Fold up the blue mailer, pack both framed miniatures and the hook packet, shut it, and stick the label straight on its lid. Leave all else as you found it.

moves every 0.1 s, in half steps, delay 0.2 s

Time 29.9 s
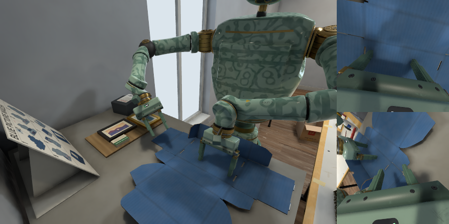C528 R486597382543573447410536477051e471532479 L534618357483597483427499568105e610549341

R472518489497522474503e508548502
R472518489497522474500e510546500
R472516487499524472503e510544498
R474516485499524472500e512542494
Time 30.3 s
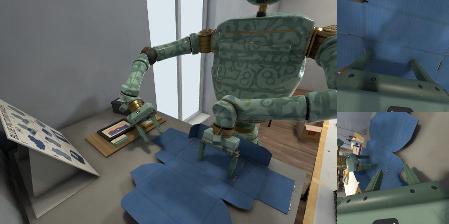C528 R480601380547563438416554492057e472541479 L534618357483597483427499568105e610549341

R477514481499522474500e514540492
R481512473499524478500e514536488
R485512466499528478500e514534488
R489510462499528478500e514530488
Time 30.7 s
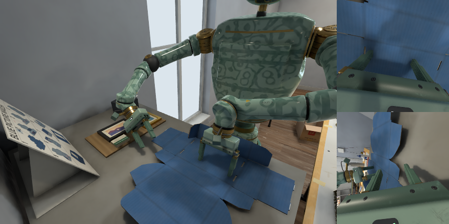C528 R474605377548553430430571505060e475550478 L534618357483597483427499568105e610549341

R493508460499528478500e514530484
R493508458499528478500e516530484
R491506458501528478500e517530481
R495508458501528478500e517528481
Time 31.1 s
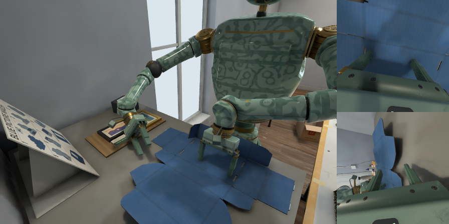C528 R472607369541545421446582518060e478557474 L534618357483597483427499568105e610549341

R497508460499526480500e516524484
R507506460500520486500e515522482
R519504457500514490500e517520477
R533502459e517518477
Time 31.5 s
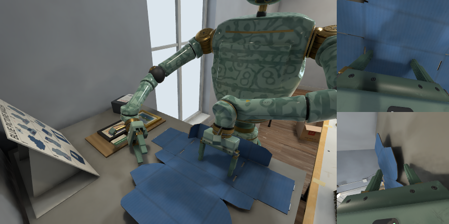C528 R470609360531539413465589528060e482563470 L534618357483597483427499568105e610549341

R539500463e515514480
R533498469
R525496479498500500497
R518486491488494508500
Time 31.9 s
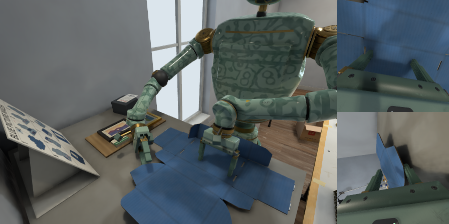C528 R476609352527538412471591530060e485567465 L534618357483597483427499568105e610549341

R514474500478488517500
R512468506475486519500
R512468508473486519497
R510470508473486521500
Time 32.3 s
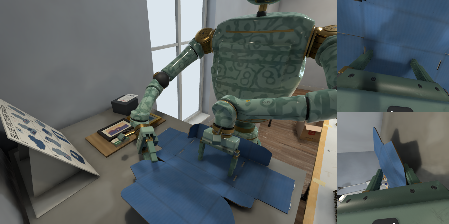C528 R481606348529532410464591521057e487570465 L534618357483597483426499568105e610549341

R512468510475486521500
R514468512475486521500
R514470512477486521496
R516472512477486523500
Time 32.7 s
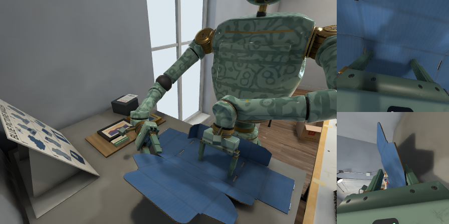C528 R484600351535519408449586499054e490575468 L534618357483597483426499567105e610549341

R518472513477484523497e518520501
R518472513481482523500
R518474513485480524500
R518474513487478524497
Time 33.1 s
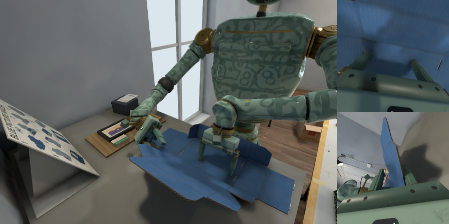C528 R487593354543509410437574477048e493579469 L534618357483597483426499567105e610549341

R518476513489478524495
R520476515489480526500
R523474517489480526497
R523476519491480528500
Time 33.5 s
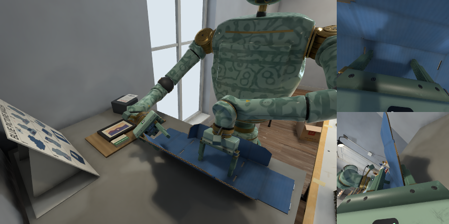C528 R491588357555509417429558460044e492577468 L534618357483597483426499567105e610549341

R523480519491480528497
R523480517493480528500
R525480517495480528495
R526482515495480528500
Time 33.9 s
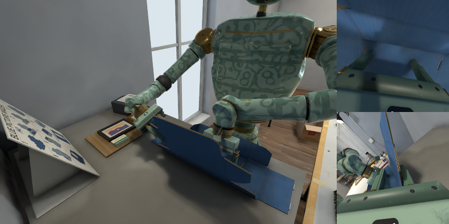C528 R496583361564515425426538445039e489575469 L534618357483597483426499568105e610549341

R526482515497480530496
R526484515499482530500
R528482515499484530495
R531484517499484532500
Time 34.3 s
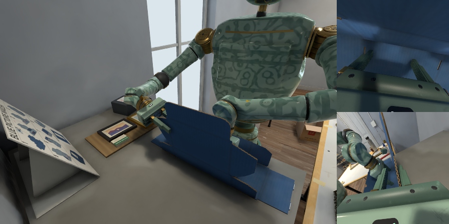C528 R501579365570528434429519433030e486570470 L534618357483597483426499568105e610549341

R528486515503486532486
R524486499511492530500
R516486484515496526500
R508490484510498514500
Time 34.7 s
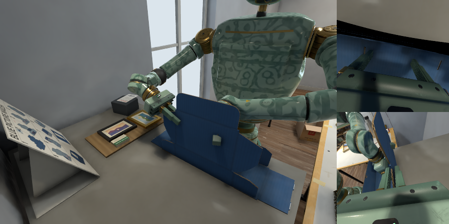C528 R507576368569543441433504425013e483565470 L534618357483597483426499568105e610549341

R502496494504500504500
hold
R500500500500500500488
R500500500
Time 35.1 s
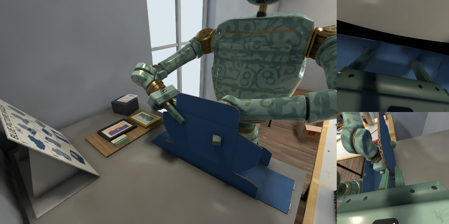C528 R510574366562557447435500424012e481560465 L534618357483597483426499568105e610549341

hold
hold
hold
R502502500
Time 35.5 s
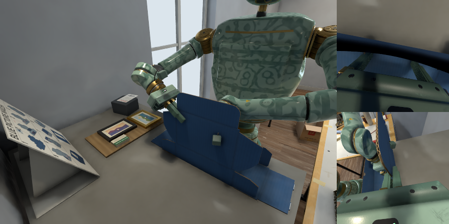C528 R510573366562557446435499424002e481560465 L534618357483597483426499568105e610549341

R502504500
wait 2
L502494502500500500482
L502478500500500500460
L502458498500500500460
R502506502 L508446496502500500465
L524454487510502508500
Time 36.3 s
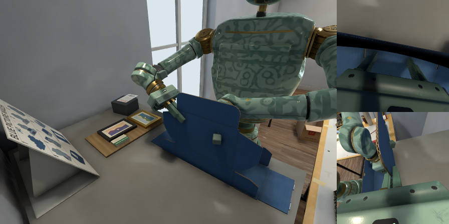C528 R510573366562557446435499424002e481560465 L534616357483597483426499568067e610548341

L539468475520504515490
L553480466527504519500
L561486460529504521490
L565490460529504521500
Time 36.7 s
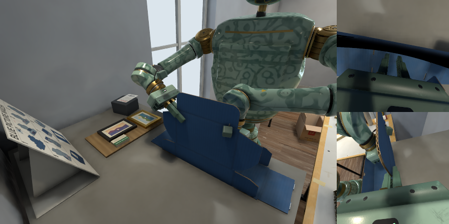C528 R510573366562557446435499424002e481560466 L539607354477597491428490568022e620544335

L567490460529504521489
L563492460531504521500
L559496458531504523500
L547504457531504521500
